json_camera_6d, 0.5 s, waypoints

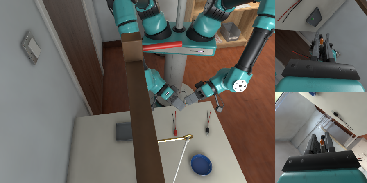R 196 66 848, 75 66 -6, 8 0 100, 24. L 230 40 842, -83 51 20, -24 -2 -97, 13. Camera 1574, -6 -64 -77
{"right": {"position": [0.196, 0.066, 0.848], "rotation": [-0.659, 0.751, 0.047, 0.077, 0.005, 0.997], "gripper": 0.024}, "left": {"position": [0.230, 0.040, 0.842], "rotation": [0.494, 0.857, -0.143, -0.243, -0.021, -0.970], "gripper": 0.013}}

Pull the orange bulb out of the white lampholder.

{"right": {"position": [0.197, 0.066, 0.848], "rotation": [-0.658, 0.751, 0.047, 0.077, 0.005, 0.997], "gripper": 0.000}, "left": {"position": [0.230, 0.040, 0.842], "rotation": [0.494, 0.858, -0.143, -0.243, -0.021, -0.970], "gripper": 0.000}}
